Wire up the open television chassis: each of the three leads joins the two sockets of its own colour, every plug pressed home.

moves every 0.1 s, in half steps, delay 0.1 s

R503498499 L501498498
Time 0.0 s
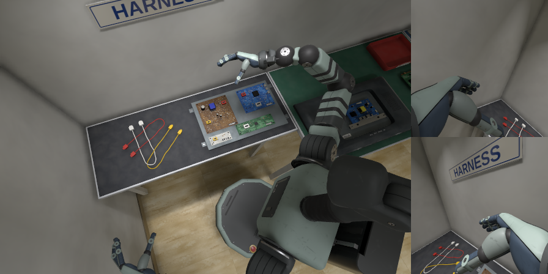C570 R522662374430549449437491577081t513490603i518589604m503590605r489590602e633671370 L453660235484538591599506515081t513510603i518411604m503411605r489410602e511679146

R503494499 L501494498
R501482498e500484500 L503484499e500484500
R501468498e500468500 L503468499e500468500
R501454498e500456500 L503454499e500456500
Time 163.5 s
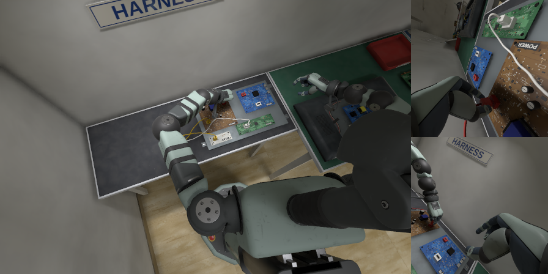C570 R596684373453587516451459577019t513517604i513562605m505536562r492534555e677644293 L525735388489593534406501466007t513475604i513447606m506462553r492464547e469657316

L498500504469500490500t502491498
hold
Lm500500499r500499499
hold
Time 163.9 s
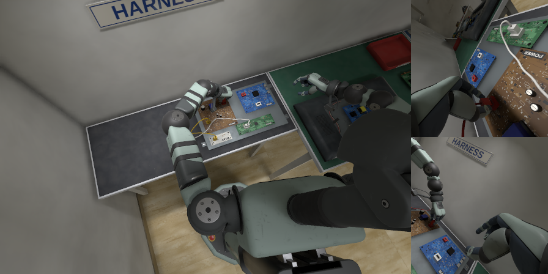C570 R596684373453587516451459577019t513517604i513562605m505536562r492534555e677644293 L525735389495599514406500466007t513475604i513448606m506462554r492465548e477656319

hold
hold
hold
L499502497500498500500t502487496i502514495m500500501r500501501
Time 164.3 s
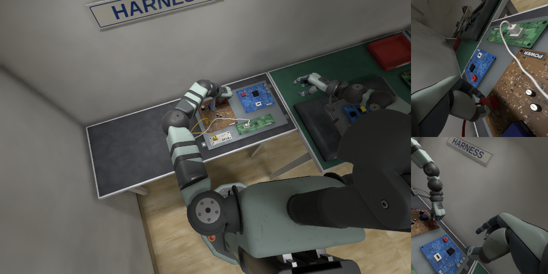C570 R596684373453587516451459577019t513517604i513562605m505536562r492534555e677644293 L525735389495599515406500466007t513475605i513448606m506462553r492464547e477656319

L499502497500492500500t502479492i503521491
L499502497500490500500t503475490i504525489
Lt502476491r500500499
L497504496m500500499
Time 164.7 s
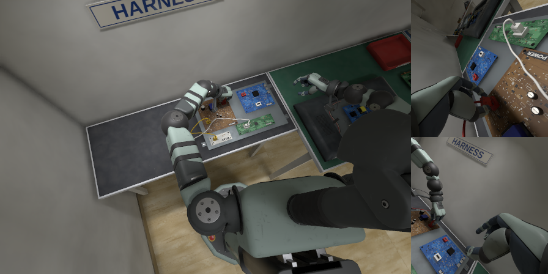C570 R596684373453587516451459577019t513517604i513562605m505536562r492534555e677644293 L525735389494599514408500461005t511473604i518449606m506462554r492465548e476656319

Lt505477491r500499499
hold
hold
L497502496500496500500
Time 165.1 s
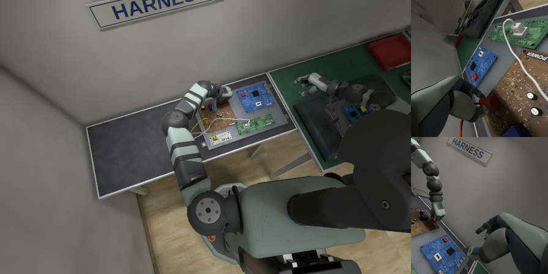C570 R596684372453587516451459577019t513517604i513562605m505536562r492534555e677644293 L525735389494599514408500461006t509473604i514449606m506462553r492464547e476656319

L497502496503488499500
L497502496503482499500
L499502497502478501500
L499502497502480501500
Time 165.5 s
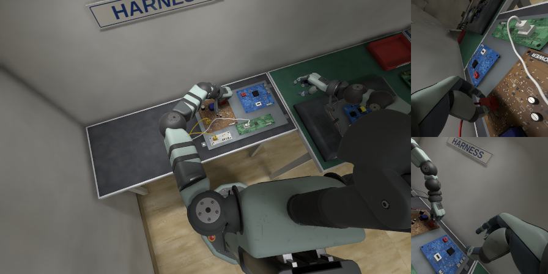C570 R596684372453587516451459577019t513517604i513562605m505536562r492534555e677644293 L525735389493599514412501453006t509473604i514449606m506462553r492464547e474657318

hold
hold
L497502496502500501500
hold
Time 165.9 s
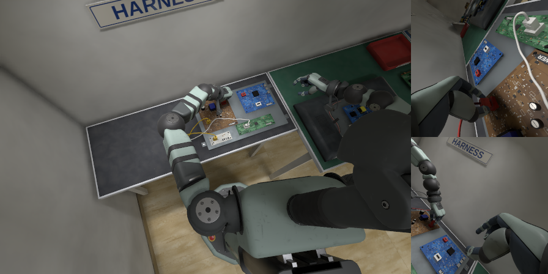C570 R596684372453587516451459577019t513517604i513562605m505536562r492534555e677644293 L525735389492599514415501447005t509473604i514449606m506462553r492464547e473657318

hold
hold
L499506497500488500500
L501512498500476500500
L501514498496482500500
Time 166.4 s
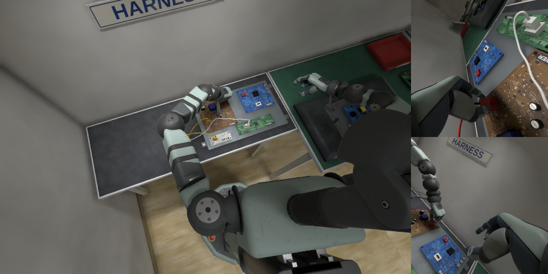C570 R596684373453587516451459577019t513517604i513562605m505536562r492534555e677644293 L525735389491599514417501444005t509473604i514449606m506462553r492464547e473657317

L498514499490498497500
L494516499490512497500
L490516497493520496500
L490516493500520500500
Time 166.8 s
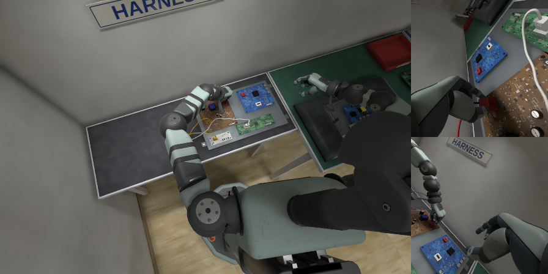C570 R596684372453587516451459577019t513517604i513562605m505536562r492534555e677644293 L525736389492599510420500441005t507473604i514449606m506462553r492464547e475658318

L490518490507516504500
L492520486512502507500t507477491i503526488
L493520487514488508500
L495520488511480506500
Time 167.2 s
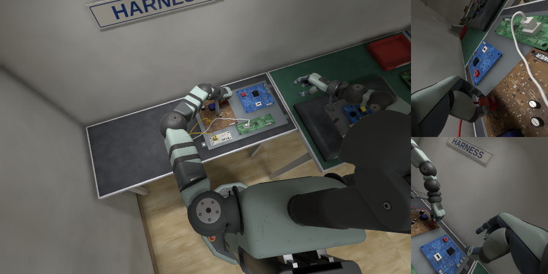C570 R596684372453587516451459577019t513517604i513562605m505536562r492534555e677644293 L525736389493599513414501449005t508472603i514448606m506462553r492464547e474657318

L498520492504480502500
L496520495496488500500
L495518497489500499500
L493518496489510499500
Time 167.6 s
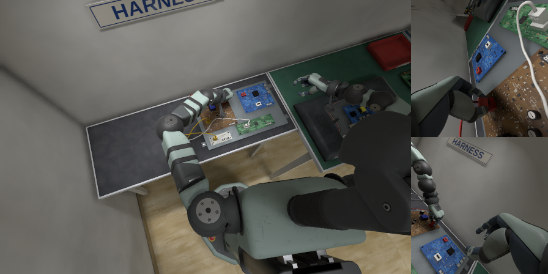C570 R596684372453587516451459577019t513517604i513562605m505536562r492534555e677644293 L525737388489598519421503439004t506471603i515448606m506462553r492464547e472659317

L491520495494512499500
L492520493497508501500
L492518493
hold
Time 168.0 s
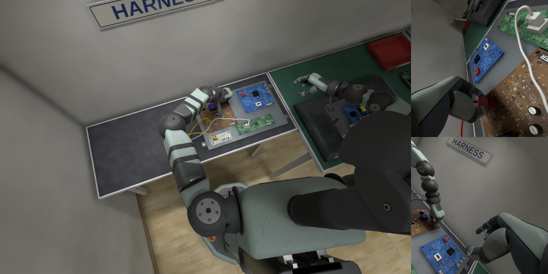C570 R596684372453587516451459577019t513517604i513562605m505536562r492534555e677644293 L525737389491599515418501443004t506471603i515448606m506462553r492464547e473658318

hold
L492516493500502500500
L491514491501502494500
L490514490502500488500
L488512489503500486500
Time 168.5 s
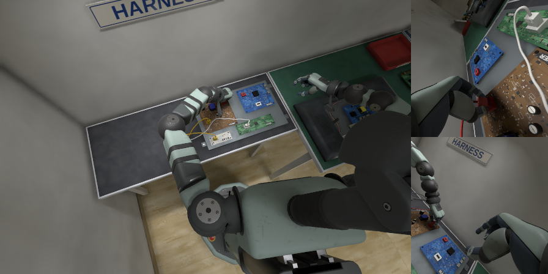C570 R596684372453587516451459577019t513517604i513562605m505536562r492534555e677644293 L525737389492598516417502444004t506471603i515448606m506462553r492464547e472658317

L488512489505500487500
L490514490504500489500
L490514490503500490500
hold
